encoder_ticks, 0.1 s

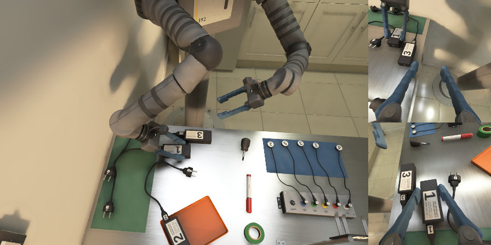R joints 95 -12 120 104 -24 -129 67, 501 -325 35, 31 64 -71, 90 -43 0, 49. L joints 50 17 -54 96 -117 97 -83, 423 -105 91, -35 -68 -64, -89 45 0, 64. Camera 854 -462 814, -50 22 -84, 41 91 0
3124,1917,3417,3234,1774,584,2807,49,2620,2245,1431,3144,718,3157,1107,64

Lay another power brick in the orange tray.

3170,1904,3404,3248,1756,604,2857,39,2620,2245,1431,3144,718,3157,1107,64
